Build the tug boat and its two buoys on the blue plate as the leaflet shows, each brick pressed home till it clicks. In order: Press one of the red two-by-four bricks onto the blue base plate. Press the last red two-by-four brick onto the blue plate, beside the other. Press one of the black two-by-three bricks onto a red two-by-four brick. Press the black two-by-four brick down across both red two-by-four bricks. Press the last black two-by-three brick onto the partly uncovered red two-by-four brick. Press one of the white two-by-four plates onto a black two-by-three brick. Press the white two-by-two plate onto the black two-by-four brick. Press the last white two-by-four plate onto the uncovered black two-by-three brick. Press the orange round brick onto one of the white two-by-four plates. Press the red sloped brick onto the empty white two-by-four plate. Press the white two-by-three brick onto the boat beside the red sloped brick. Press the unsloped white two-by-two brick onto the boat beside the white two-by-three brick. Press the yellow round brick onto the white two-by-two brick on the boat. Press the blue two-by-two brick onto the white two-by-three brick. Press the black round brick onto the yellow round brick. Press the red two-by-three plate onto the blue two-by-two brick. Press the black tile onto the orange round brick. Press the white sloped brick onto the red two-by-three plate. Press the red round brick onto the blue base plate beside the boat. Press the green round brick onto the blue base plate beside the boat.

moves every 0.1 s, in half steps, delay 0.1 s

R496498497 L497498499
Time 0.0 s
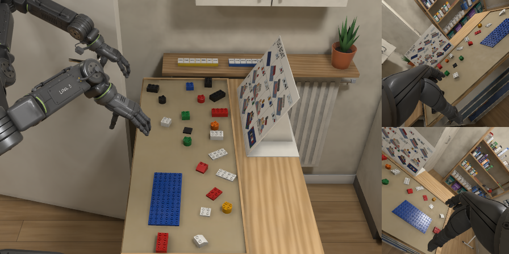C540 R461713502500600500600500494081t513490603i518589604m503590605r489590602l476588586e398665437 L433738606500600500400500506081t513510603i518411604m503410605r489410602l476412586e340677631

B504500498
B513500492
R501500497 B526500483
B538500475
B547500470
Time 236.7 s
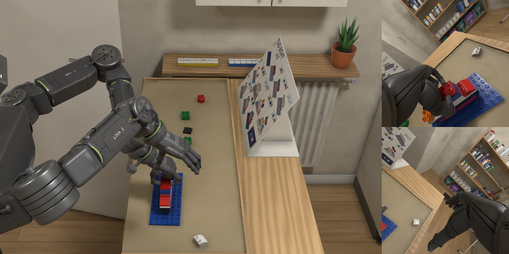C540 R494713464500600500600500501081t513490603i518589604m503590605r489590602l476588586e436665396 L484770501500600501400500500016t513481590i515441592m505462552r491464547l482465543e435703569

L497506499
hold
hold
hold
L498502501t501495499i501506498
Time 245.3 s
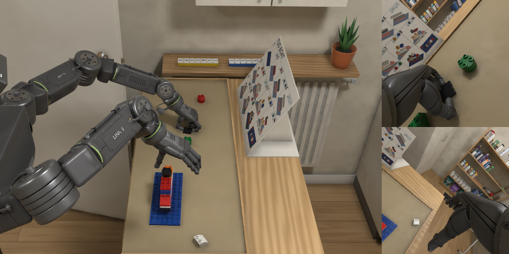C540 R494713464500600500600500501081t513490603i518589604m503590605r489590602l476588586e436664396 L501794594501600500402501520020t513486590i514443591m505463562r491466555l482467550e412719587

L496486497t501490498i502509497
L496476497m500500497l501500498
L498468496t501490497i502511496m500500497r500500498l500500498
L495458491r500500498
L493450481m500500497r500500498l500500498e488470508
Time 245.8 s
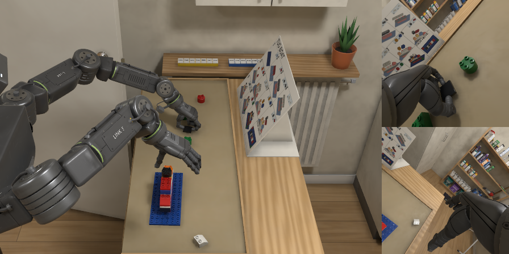C540 R494713465500600500600500501081t513490603i518589604m503590605r489590602l476588586e436664396 L501791595501600500402501520016t514482591i515442591m505463558r492466552l482467547e411718588

L490446463500498500500i501512495r500500498
L486446442500494500500
L481454420m500500498r500499498l500499498
L476460405500492500500
L475468394498492501500
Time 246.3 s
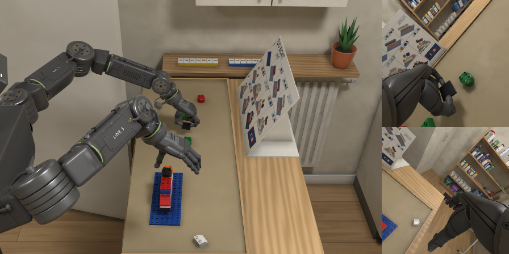C540 R494713465500600500600500501081t513490603i518589604m503590605r489590602l476588586e436664396 L499782587501600500402501518016t514482591i514442592m505463555r492466550l482467545e407712590

L472472389498492501500m500499498r500499498l500499499
L473474386498492501500
L473476386500492500500
L473476386500490500500
L473476386500490500500
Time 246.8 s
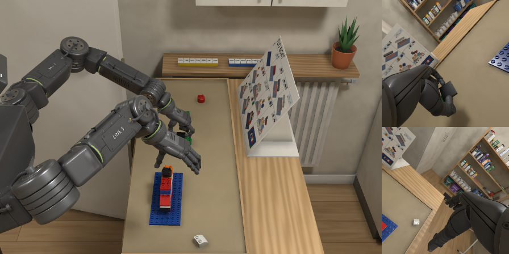C540 R494713465500600500600500501081t513490603i518589604m503590605r489590602l476588586e436664396 L494776565500600500401500513017t514482591i514443592m505462552r492465547l482465543e403709591

L473476386498492501500
L473476386498492501500
L474476385498492501500
L473478386500492500500
L475482394500492500500
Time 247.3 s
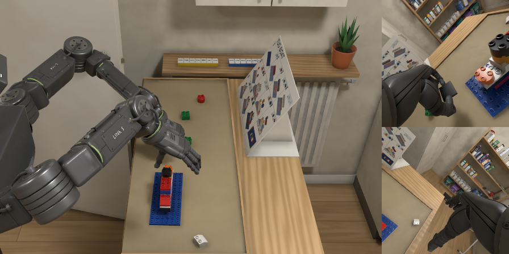C540 R494713465500600500600500501081t513490603i518589604m503590605r489590602l476588586e436664396 L489772542500600500400500507017t514482591i514443592m505462552r492465547l482465543e408708589

L477488406500494500500
L484498434
L489506461500498500500
L494508483
hold
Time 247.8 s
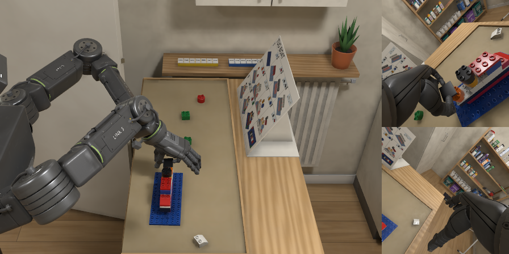C540 R494713464500600500600500501081t513490603i518589604m503590605r489590602l476588586e436664396 L485770526500600500400500503017t514482591i514443592m505462552r492465547l482465543e417707585

hold
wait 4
L500500500
hold
hold
hold
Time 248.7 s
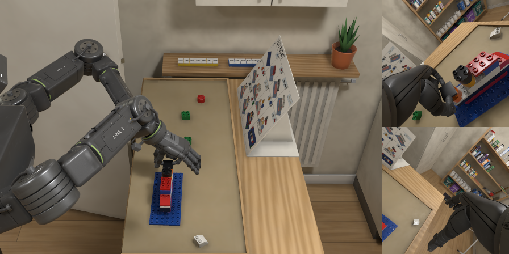C540 R494713465500600500600500501081t513490603i518589604m503590605r489590602l476588586e436664396 L485771525500600500400500502017t514482591i514443592m505462552r492465547l482465543e417707584

hold
Lt499490496i502511496r500499500
hold
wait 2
L497502499
L497508499
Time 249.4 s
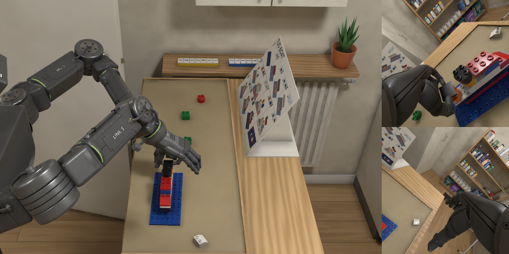C540 R494713465500600500600500501081t513490603i518589604m503590605r489590602l476588586e436664396 L485771525500600500400500502017t513482591i514442592m505462552r492464547l482465543e417707584

L496512500
L496512497
L496512497
L498510496
L497510499
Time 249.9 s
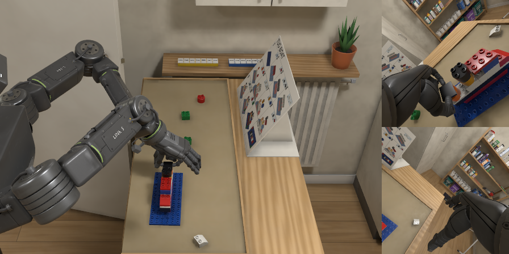C540 R494713465500600500600500501081t513490603i518589604m503590605r489590602l476588586e436664396 L485773525500600500400500502017t513482591i514442592m505462552r492464547l482465543e417708584

L497510499
hold
hold
hold
L499500498e504492498
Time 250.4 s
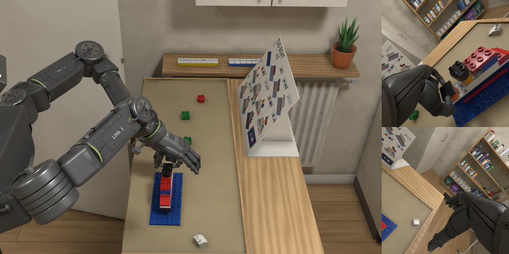C540 R494712464500600500600500501081t513490603i518589604m503590605r489590602l476588586e436664396 L485775525500600500400500502016t512481590i514442592m505462552r492464547l482465543e418709584

L499498498500498500500
L499498498500494500500
L496498497500490500500
L496498497500490500500
Lt502491496
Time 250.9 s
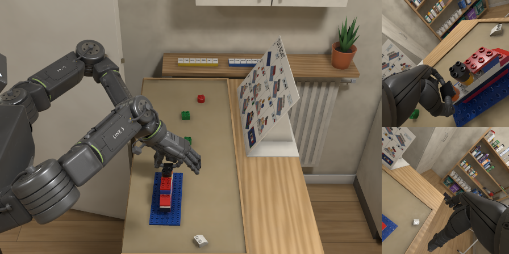C540 R494713465500600500600500501081t513490603i518589604m503590605r489590602l476588586e436664396 L485774525500600500400500500016t512481591i514442592m505462552r492464547l482465543e418708584

hold
L496500497
L496502497
L498506496
hold
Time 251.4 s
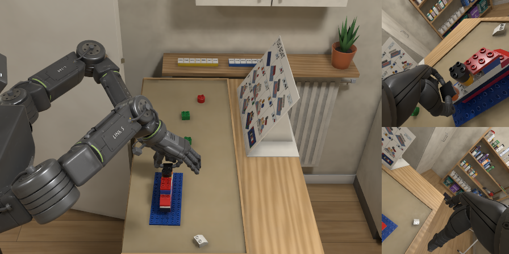C540 R494713465500600500600500501081t513490603i518589604m503590605r489590602l476588586e436664396 L485774525500600500400500497016t513481591i514442592m505462552r492464547l482465543e419708584

L499504498
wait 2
L499500498t501495499i501506498
L499498498t500499500i500501500
L499496498t500501500i500499500
L499494498t500502500i500498500
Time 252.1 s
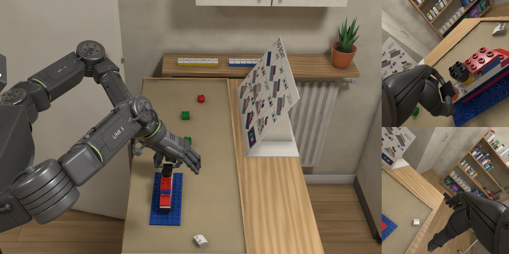C540 R494713465500600500600500501081t513490603i518589604m503590605r489590602l476588586e436664396 L485775525500600500400500497017t513481591i515442592m505462552r492464547l482465543e419708584

L497488499t500503500i500498500
L495484498t500504500i500497500
L487484497t498507500i499492499m500501504r500500501l500500502
L478488496t500504500i499493499m500502506r500502505l500501503
L464496496i499496499m500501507r500501504l501502505
